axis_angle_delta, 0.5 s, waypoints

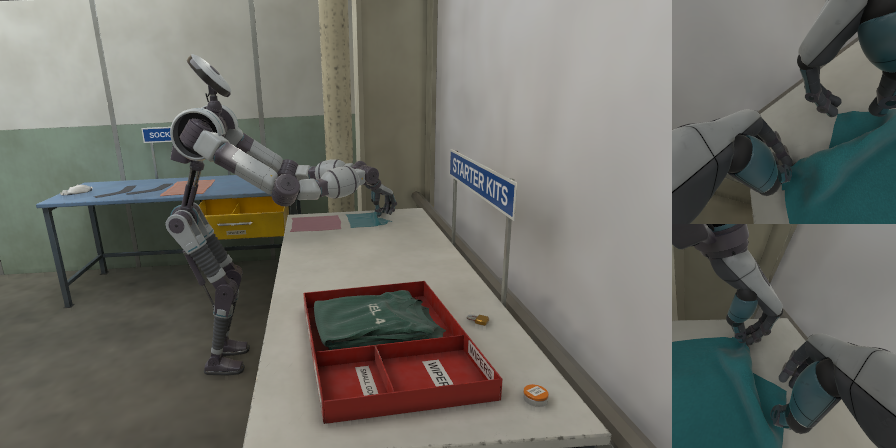R 921 -19 857, 1 0 -100, 82 57 1, 40, tips 21 28 153, 30 88 155, 6 88 154. L 921 132 829, 1 -1 -100, -100 9 -1, 0, tips 23 -53 151, 30 -70 154, 6 -65 151. Base. Camera 641 -2422 1539, 1 96 -29, 100 -2 -4

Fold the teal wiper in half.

right position: -0.1 0.1 -3.4; rotation: -0.03 0.08 1.00 3.8; thumb: 0.0 0.0 0.0; index: 0.0 0.0 0.0
left position: 0.0 0.0 0.0; thumb: 0.2 -1.9 -0.8; index: -0.1 1.7 -0.7; middle: 0.0 0.3 -0.2
base: 0.0 0.0 0.0
